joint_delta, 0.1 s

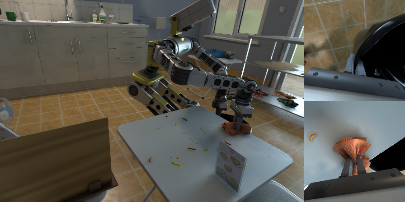R joints 78 47 -86 79 82 -83 -2, 519 -293 555, 1 -1 -100, -56 83 -2, 13. L joints 58 12 -90 87 56 -75 -67, 397 -28 430, 7 -10 -99, 57 -81 12, 6. Torso joints 89. Base. Camera 531 -1155 1012, -44 79 -41, 86 51 4

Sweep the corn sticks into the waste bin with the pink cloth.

R495504490575500499659494 L499504501506496504502494 B500500500
